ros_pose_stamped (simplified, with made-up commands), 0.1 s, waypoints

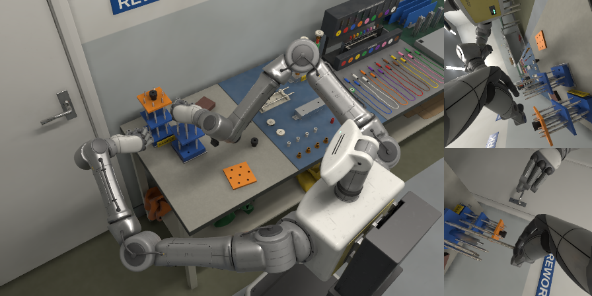R 694 71 317, 73 -59 -34, 63 78 0, 0, tips 18 43 123, 19 59 124, 7 48 68, -11 46 61. L 732 240 260, 62 -71 -34, 75 66 -1, 8, tips 17 -33 122, 18 -69 124, 7 -46 80, -11 -43 71. Base. Camera -166 670 1362, 46 -42 -78, -67 -75 1
right_pose: {position: {x: 0.6945, y: 0.0708, z: 0.3170}, orientation: {x: 0.273, y: 0.773, z: -0.190, w: 0.541}}
right_gripper: {position: 0.0000}
right_thumb: {thumb_x: 0.0183, thumb_y: 0.0427, thumb_z: 0.1229}
right_index: {index_x: 0.0192, index_y: 0.0592, index_z: 0.1239}
right_middle: {middle_x: 0.0071, middle_y: 0.0485, middle_z: 0.0676}
right_ring: {ring_x: -0.0108, ring_y: 0.0464, ring_z: 0.0605}
left_pose: {position: {x: 0.7325, y: 0.2399, z: 0.2601}, orientation: {x: 0.337, y: 0.747, z: -0.239, w: 0.521}}
left_gripper: {position: 0.0085}
left_thumb: {thumb_x: 0.0168, thumb_y: -0.0328, thumb_z: 0.1220}
left_index: {index_x: 0.0183, index_y: -0.0686, index_z: 0.1241}
left_middle: {middle_x: 0.0066, middle_y: -0.0465, middle_z: 0.0803}
left_ring: {ring_x: -0.0109, ring_y: -0.0435, ring_z: 0.0709}
base: {forward: 0.0000, left: 0.0000, turn_left: 0.000}

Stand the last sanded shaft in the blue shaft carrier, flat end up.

right_pose: {position: {x: 0.6990, y: 0.0678, z: 0.2603}, orientation: {x: 0.274, y: 0.772, z: -0.191, w: 0.541}}
right_thumb: {thumb_x: 0.0178, thumb_y: 0.0557, thumb_z: 0.1169}
right_index: {index_x: 0.0213, index_y: 0.0480, index_z: 0.1182}
right_middle: {middle_x: 0.0070, middle_y: 0.0488, middle_z: 0.0685}
right_ring: {ring_x: -0.0108, ring_y: 0.0466, ring_z: 0.0611}
left_pose: {position: {x: 0.7327, y: 0.2400, z: 0.2599}, orientation: {x: 0.338, y: 0.748, z: -0.237, w: 0.519}}
left_gripper: {position: 0.0091}
left_thumb: {thumb_x: 0.0168, thumb_y: -0.0324, thumb_z: 0.1221}
left_index: {index_x: 0.0181, index_y: -0.0682, index_z: 0.1240}
left_middle: {middle_x: 0.0064, middle_y: -0.0468, middle_z: 0.0799}
left_ring: {ring_x: -0.0109, ring_y: -0.0435, ring_z: 0.0710}
base: {forward: 0.0000, left: -0.0003, turn_left: 0.000}
